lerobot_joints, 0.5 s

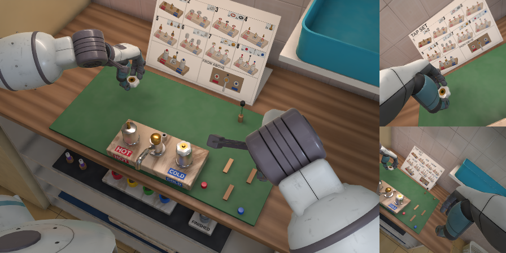R joints 147 45 -73 119 91 -85 49, 620 -53 366, 0 0 -100, 88 47 0, 42, tips 21 27 153, 30 89 155, 5 90 155. L joints 108 88 -66 120 61 -75 59, 662 519 112, 2 0 -100, -91 -42 -2, 35, tips 21 -30 153, 34 -85 155, 9 -87 153. Torso joints 279. Base. Camera 237 -276 1043, 38 46 -80, 76 -65 -1
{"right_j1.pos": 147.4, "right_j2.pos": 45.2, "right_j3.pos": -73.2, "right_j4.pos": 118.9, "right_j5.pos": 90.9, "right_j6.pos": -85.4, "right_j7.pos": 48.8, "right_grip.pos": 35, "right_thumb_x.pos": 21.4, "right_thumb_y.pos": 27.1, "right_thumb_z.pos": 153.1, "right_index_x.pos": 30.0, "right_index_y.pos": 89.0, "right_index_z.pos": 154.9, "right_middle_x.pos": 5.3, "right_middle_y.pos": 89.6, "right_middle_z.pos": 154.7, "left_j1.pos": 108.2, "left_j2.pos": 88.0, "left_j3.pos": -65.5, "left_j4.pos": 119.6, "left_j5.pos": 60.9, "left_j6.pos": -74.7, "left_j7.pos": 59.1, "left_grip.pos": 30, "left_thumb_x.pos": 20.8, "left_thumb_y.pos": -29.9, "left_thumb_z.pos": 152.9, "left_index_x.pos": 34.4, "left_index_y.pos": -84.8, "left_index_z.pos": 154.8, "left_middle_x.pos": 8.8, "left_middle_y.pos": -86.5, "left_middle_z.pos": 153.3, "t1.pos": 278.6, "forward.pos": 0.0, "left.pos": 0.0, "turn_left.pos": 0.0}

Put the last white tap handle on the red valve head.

{"right_j1.pos": 147.4, "right_j2.pos": 45.2, "right_j3.pos": -73.2, "right_j4.pos": 118.9, "right_j5.pos": 90.9, "right_j6.pos": -85.4, "right_j7.pos": 48.8, "right_grip.pos": 35, "right_thumb_x.pos": 22.0, "right_thumb_y.pos": 26.9, "right_thumb_z.pos": 153.2, "right_index_x.pos": 30.0, "right_index_y.pos": 88.9, "right_index_z.pos": 154.9, "right_middle_x.pos": 5.3, "right_middle_y.pos": 89.6, "right_middle_z.pos": 154.6, "left_j1.pos": 108.9, "left_j2.pos": 93.6, "left_j3.pos": -61.1, "left_j4.pos": 132.2, "left_j5.pos": 73.2, "left_j6.pos": -70.1, "left_j7.pos": 45.6, "left_grip.pos": 17, "left_thumb_x.pos": 23.8, "left_thumb_y.pos": -47.2, "left_thumb_z.pos": 148.8, "left_index_x.pos": 32.6, "left_index_y.pos": -73.3, "left_index_z.pos": 151.9, "left_middle_x.pos": 8.2, "left_middle_y.pos": -81.5, "left_middle_z.pos": 152.1, "t1.pos": 278.6, "forward.pos": 0.1, "left.pos": 0.0, "turn_left.pos": 0.0}
